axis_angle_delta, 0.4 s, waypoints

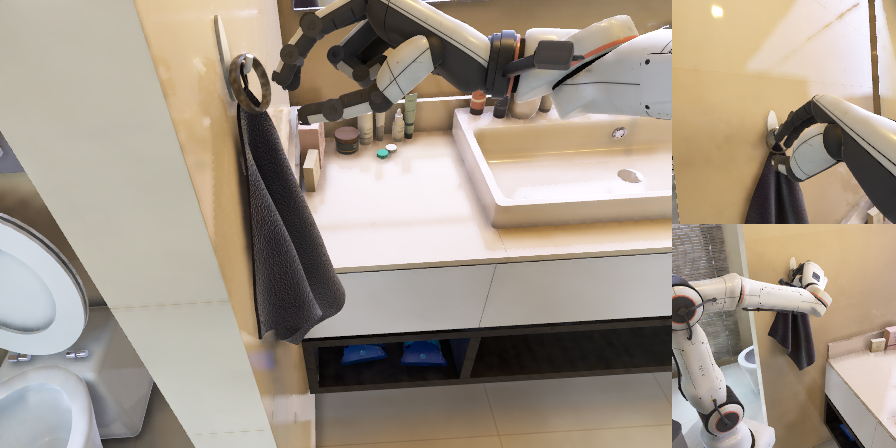R 608 -21 1330, 54 69 -48, 77 -19 61, 24, tips 21 44 177, 34 90 178, 9 90 178, -14 59 83, -31 57 75. Camera 257 294 1572, 52 -52 -68, -74 -68 -4

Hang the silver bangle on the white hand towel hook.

position: -4.3 -4.4 1.3; rotation: -0.22 0.54 0.81 0.3; gripper: 7.0; thumb: 0.0 -2.4 0.0; index: -0.1 2.1 -0.1; middle: -0.1 2.2 0.0; ring: 0.0 -0.1 0.8; little: 0.0 -0.1 0.7
